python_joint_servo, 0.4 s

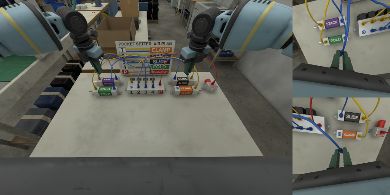R joints 130 31 -107 78 101 -84 25, 599 -214 1017, 6 -4 -100, 34 -94 6, 12. L joints 126 37 -99 79 97 -86 18, 602 243 1021, 9 -2 -100, -40 -92 -1, 11. Torso joints 433. Base. Head 0 52. Camera 175 0 1336, 61 0 -79, 0 -100 0
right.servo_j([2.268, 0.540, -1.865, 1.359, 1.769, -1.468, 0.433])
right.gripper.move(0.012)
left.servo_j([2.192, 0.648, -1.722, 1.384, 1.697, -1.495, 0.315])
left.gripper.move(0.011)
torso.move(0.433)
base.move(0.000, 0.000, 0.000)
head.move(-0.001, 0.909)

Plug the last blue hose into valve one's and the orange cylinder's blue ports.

right.servo_j([2.231, 0.687, -1.857, 1.571, 1.567, -1.159, 0.611])
right.gripper.move(0.000)
left.servo_j([2.104, 0.582, -1.673, 1.545, 1.470, -1.173, 0.613])
left.gripper.move(0.000)
